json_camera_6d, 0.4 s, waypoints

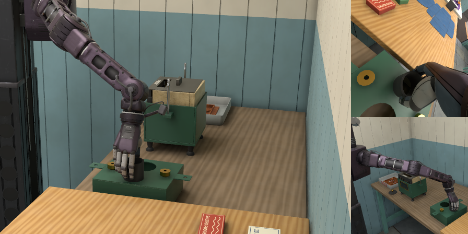R -112 131 1473, 5 82 57, -25 56 -79, 50, tips 13 19 104, 19 82 105, 3 81 105, -11 72 102, -24 75 92. Base. Camera 683, 3 -95 -30
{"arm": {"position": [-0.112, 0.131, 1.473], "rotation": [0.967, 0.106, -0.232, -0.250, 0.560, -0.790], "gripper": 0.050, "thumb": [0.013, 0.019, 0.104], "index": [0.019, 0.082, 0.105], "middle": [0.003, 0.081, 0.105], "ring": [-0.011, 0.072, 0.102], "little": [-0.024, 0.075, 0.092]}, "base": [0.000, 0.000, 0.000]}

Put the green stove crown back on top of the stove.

{"arm": {"position": [-0.111, 0.104, 1.465], "rotation": [0.966, 0.104, -0.237, -0.253, 0.572, -0.780], "gripper": 0.035, "thumb": [0.020, 0.067, 0.074], "index": [0.017, 0.045, 0.101], "middle": [0.004, 0.059, 0.102], "ring": [-0.011, 0.068, 0.102], "little": [-0.024, 0.075, 0.092]}, "base": [0.001, 0.000, 0.001]}
